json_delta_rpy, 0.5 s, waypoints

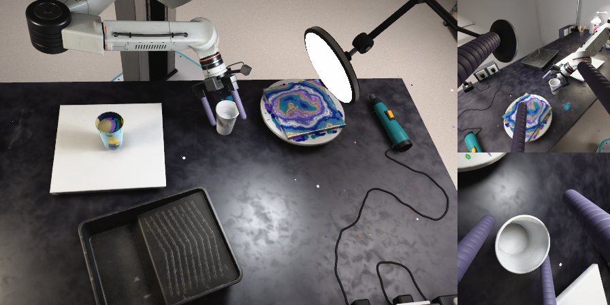R 574 -353 853, 65 -14 -74, 73 -15 67, 102. L 571 32 1226, 14 -99 -7, -99 -15 3, 116. Camera 976 -1074 1819, -27 51 -81, 79 61 12

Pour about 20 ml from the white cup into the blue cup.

{"right": {"position": {"x": 2.5, "y": -0.4, "z": -23.1}, "rotation": {"roll": 0.3, "pitch": -0.4, "yaw": -0.2}, "grip": 0.78}, "left": {"position": {"x": -0.1, "y": 0.0, "z": 0.1}, "rotation": {"roll": 0.0, "pitch": -0.1, "yaw": 0.0}}}
